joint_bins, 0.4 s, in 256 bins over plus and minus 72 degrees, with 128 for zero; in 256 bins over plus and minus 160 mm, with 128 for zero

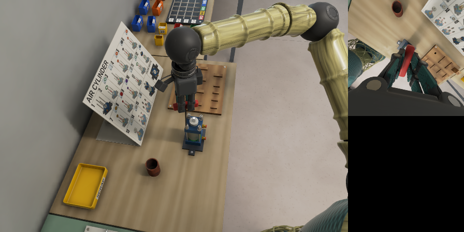R joints 126 41 83 101 -60 -101 -160, 660 -144 266, 0 0 -100, 65 -76 0, 17. Torso joints 452. Base. Camera 403 276 921, 33 -46 -83, -86 -51 -7

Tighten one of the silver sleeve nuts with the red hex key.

129 128 128 127 128 128 128 0 128 128 128 128
